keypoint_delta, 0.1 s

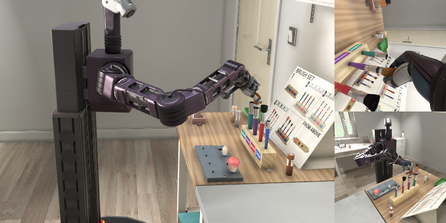R 334 440 1442, 72 69 5, -6 -2 100, 9, tips 11 24 104, 13 55 105, 5 37 55, -9 35 48, -18 35 44. Base. Camera 637, 0 32 95, 100 -1 0

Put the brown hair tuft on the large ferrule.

R500492500498499509499500491t502507499i501493499m500500500r500500500l500499501 B500500500
